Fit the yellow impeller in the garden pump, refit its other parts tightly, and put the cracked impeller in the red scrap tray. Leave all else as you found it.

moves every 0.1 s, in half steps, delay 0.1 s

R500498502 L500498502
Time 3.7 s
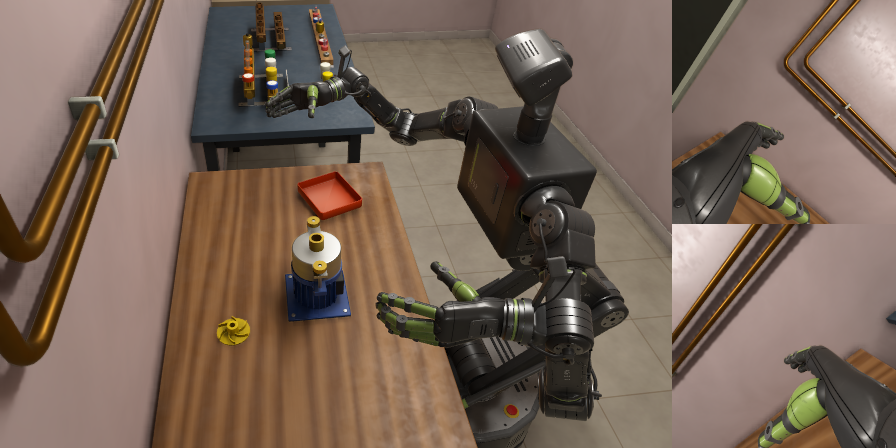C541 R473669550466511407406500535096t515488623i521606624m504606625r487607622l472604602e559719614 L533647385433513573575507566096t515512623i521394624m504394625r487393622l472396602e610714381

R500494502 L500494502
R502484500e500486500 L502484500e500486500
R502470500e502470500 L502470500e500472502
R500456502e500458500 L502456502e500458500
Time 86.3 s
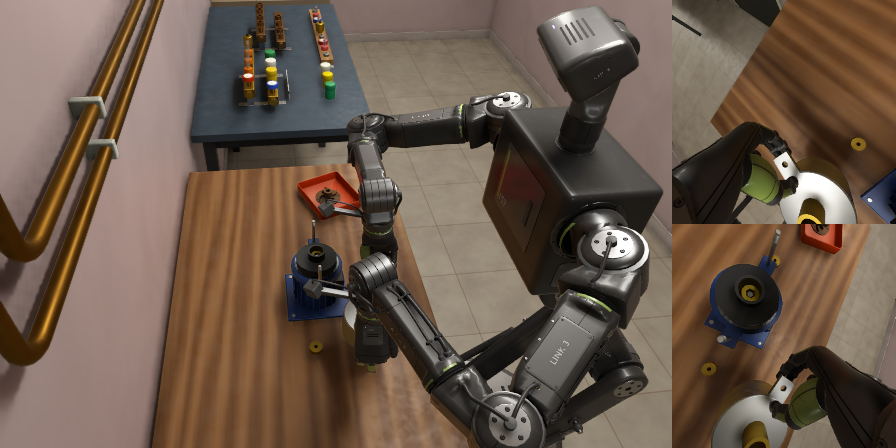C541 R523709440502579439511560579029t515525624i524569625m507569625r490540566l479539559e523668521 L521709404511580560501440580029t515475624i523431626m507431625r490460566l478461560e562667337

R500412504i499498500e486420499 L502414502e486426497
R493416513m499498499e493424509 L497414508e484424503
R484422525500498500500e500434522 L489420519e479422514
R470440545502494500500e505468516 L479436540500496500500e468428529
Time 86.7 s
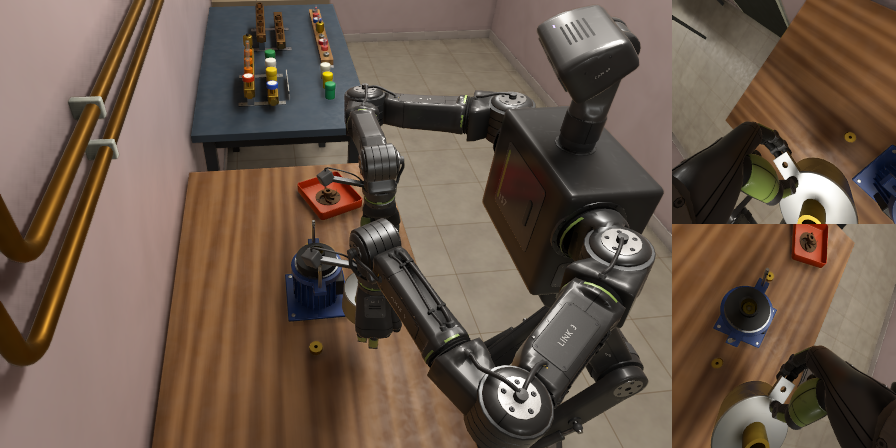C541 R522691441502579439511560579029t515525624i523568625m506568625r490540566l479539559e520650522 L520691405511579560501440580028t515475624i524432625m507431625r490460566l478461560e558651336

R457460558500490500500e516458553 L470454557500490500500i500501500m499502500e458444548
R449480566498488498500i500499500m500499500e521468561 L463472567498488500500
R448488570500490500500e523488558 L460486571498490502500
R449494568500490500500i500499500e522502550 L460492571500490502500i500501500
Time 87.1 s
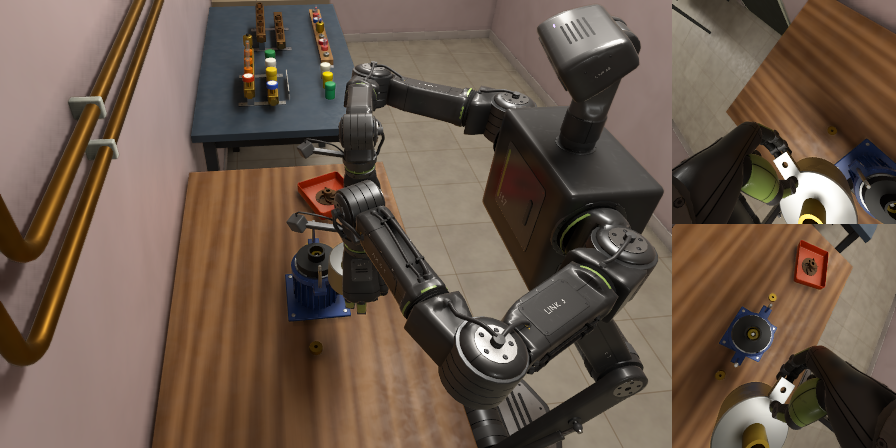C541 R512683453507579439506560580029t515525624i523568625m506569625r490540566l479539559e523642532 L513682417507580560495440580029t515475624i524431625m506431625r490460566l478461560e550639345

R449494566500490502500i500499500m501499500 L461494569500490500500m500501499
R449490564502490502500m501499499 L461488569500490502500
R449492564502490500500e519480531 L461492569500488502500i500502500
R451494564500490500500m500498499e518478529 L463494567500488502500
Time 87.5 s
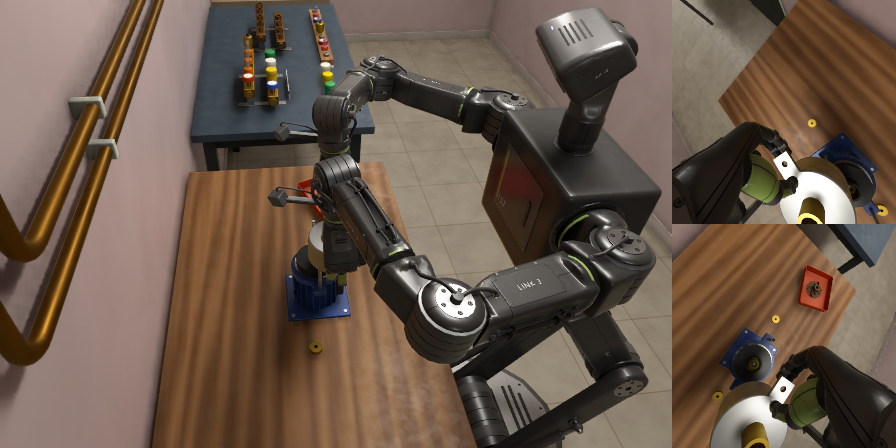C541 R500682468511580440499560580030t515525624i524569626m507570625r490540566l479539559e528642542 L503681433502580560489440580029t515475624i524431625m506431625r490460566l478461560e541638360

R453494560500492502500 L467496561500490502500
R464504545500494502500 L476506546m500503500
R476518528502496502500i500498499 L484520527502496500500
R491530511 L495530510i500503500
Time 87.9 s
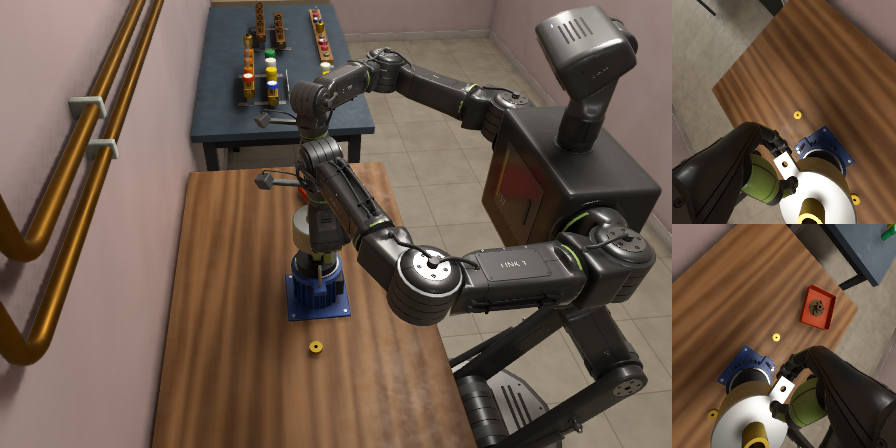C541 R491683481515579440495561579030t515525624i524569626m507570625r490540566l479539559e532640548 L496683445499580560485440579029t515475624i524431626m506431625r490460566l478461560e535637374

R500536500 L500536500
R504538498500498500500 L504538496m500502499
R502538498i500498500m499497500 L504538498
R502536498 L504534500i499502499
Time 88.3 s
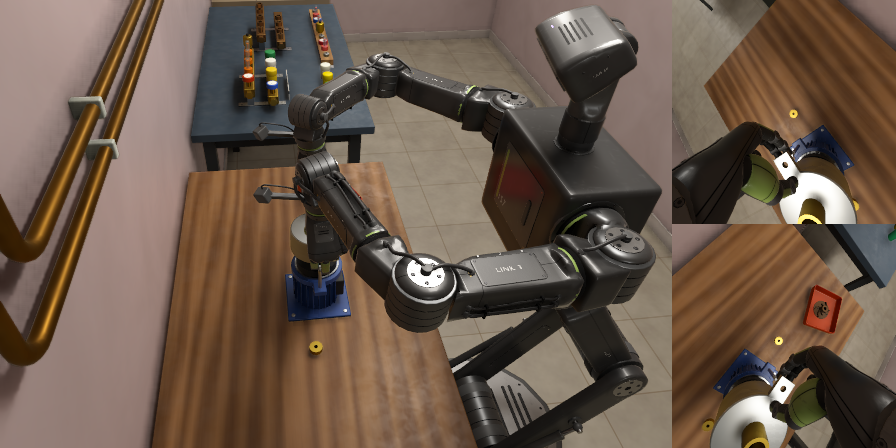C541 R490692482515579441494560580030t515525624i524569625m507569625r490540566l479539559e532643549 L495691446498579561484440578029t515475624i524432626m506431626r490460566l478461560e535642375

R504530500m499497499 L504528500
R504516498i500497500m500497499 L504514498m500502499
L504502496
hold
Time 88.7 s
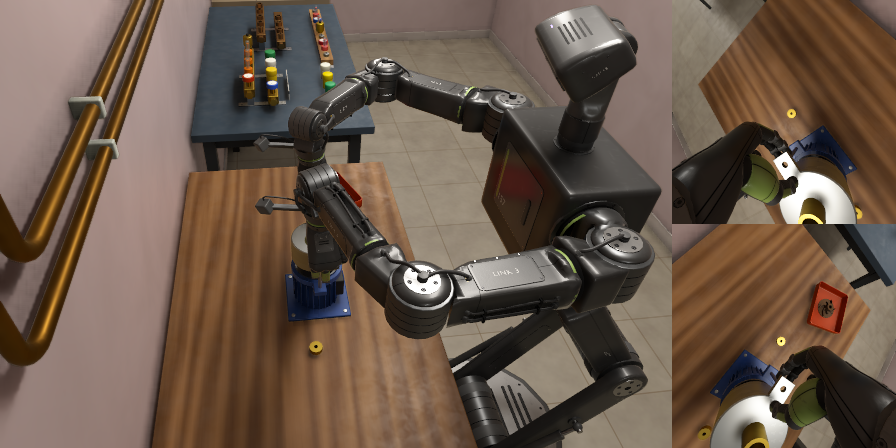C541 R490698482515579441494560580029t515525624i524569626m506569625r490540566l479539559e532647549 L495697446498579561484440578028t515475624i523431625m506432625r490460566l478461560e535645375

Rm500498499
Ri499498499 L502496500m500501499
hold
hold
